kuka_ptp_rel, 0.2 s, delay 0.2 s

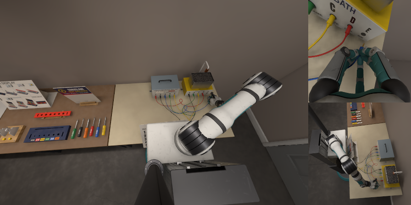R joints 59 69 98 -63 -38 124, 485 -434 866, 71 -10 -70, -35 -91 -22, 6, tips 0 -10 145, 11 -3 145, 7 9 145, -6 11 146, -12 -6 146. Torso joints 866. Base. Camera 5 179 1792, 45 -3 -89, -7 -100 0

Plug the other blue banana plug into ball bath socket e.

PTP_REL {A1 -0.34, A2 1.18, A3 -2.12, A4 -2.32, A5 -0.57, A6 1.34}
GRIP(0.0)
